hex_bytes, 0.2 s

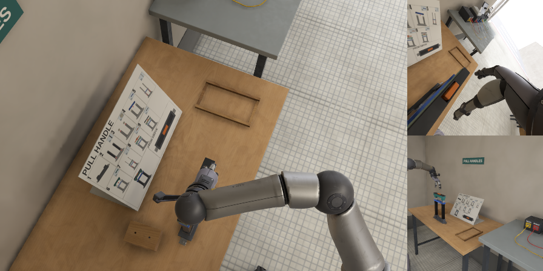R 8 980 251, -1 100 0, 40 0 92, 81, tips 13 -11 103, 20 89 104, 5 91 105, -8 34 55. Base. Camera 1349, 1 93 37, 100 -1 0

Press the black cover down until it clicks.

65B80A72C800800800000800800800800800800800800800800800800800800800
